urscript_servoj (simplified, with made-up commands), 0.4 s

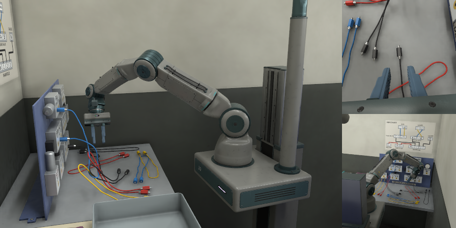R joints 25 53 -31 72 45 88 -150, 538 -308 127, 4 50 -86, 100 -6 1, 28. Torso joints 521. Base. Camera 648 1034 555, -30 -92 -23, -95 31 -1
servoj([0.4295, 0.9233, -0.5427, 1.2634, 0.7842, 1.5287, -2.6117])
rq_move(189)
set_torso([0.521])
set_base([0.000, 0.000, 0.0000])

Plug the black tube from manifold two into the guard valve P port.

servoj([0.3620, 0.9572, -0.5203, 1.3994, 0.8310, 1.3702, -2.6579])
set_base([0.000, 0.000, 0.0003])
